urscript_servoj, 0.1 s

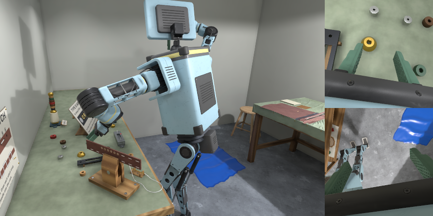R joints 20 131 20 96 135 -105 18, 326 -426 543, 0 0 -100, 0 -100 0, 110. L joints 79 77 -108 135 13 -90 -55, 341 444 79, 46 55 -70, 76 -65 -1, 58. Torso joints 482. Base. Camera -532 1085 625, 50 -80 -33, -84 -54 2
servoj([0.3543, 2.2793, 0.3502, 1.6778, 2.3547, -1.8346, 0.3192]) # right
rq_move(0) # right
servoj([1.3793, 1.3507, -1.8798, 2.3541, 0.2221, -1.5702, -0.9546]) # left
rq_move(120) # left
set_torso([0.482])
set_base([0.000, 0.000, 0.0000])

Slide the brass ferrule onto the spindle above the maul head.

servoj([1.3678, 1.3819, -1.8691, 2.3200, 0.2421, -1.5542, -0.9312]) # left
set_base([0.000, 0.000, 0.0001])
